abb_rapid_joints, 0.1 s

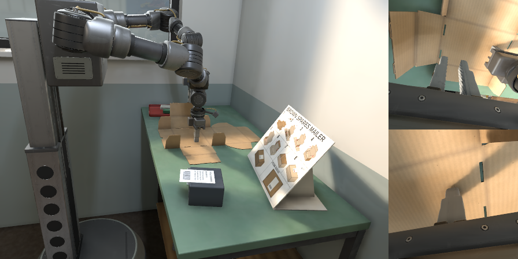R joints 79 -7 -119 62 -61 2 -18, 529 -3 865, 1 -1 -100, 1 -100 1, 0. L joints 98 19 -114 96 -65 6 -12, 528 145 1019, 1 -6 -100, 2 -100 6, 20. Torso joints 862. Base. Camera 203 -1137 1407, 24 89 -38, 97 -24 6
T_ROB_R: MoveAbsJ [78.8,-7.4,-118.7,61.8,-61.0,1.8,-18.1], vmax, fine, tool0;
T_ROB_R: g_MoveTo 0.0;
T_ROB_L: MoveAbsJ [98.0,19.3,-113.9,96.5,-64.9,5.6,-12.2], vmax, fine, tool0;
T_ROB_L: g_MoveTo 20.2;
Set_torso [862.4];
Set_base [0.0,0.0,0.0];

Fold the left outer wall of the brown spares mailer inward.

T_ROB_R: MoveAbsJ [80.6,-4.8,-117.0,66.7,-62.0,1.4,-16.6], vmax, fine, tool0;
T_ROB_R: g_MoveTo 40.0;
T_ROB_L: MoveAbsJ [93.7,12.4,-115.5,85.8,-63.8,5.7,-15.2], vmax, fine, tool0;
T_ROB_L: g_MoveTo 0.4;
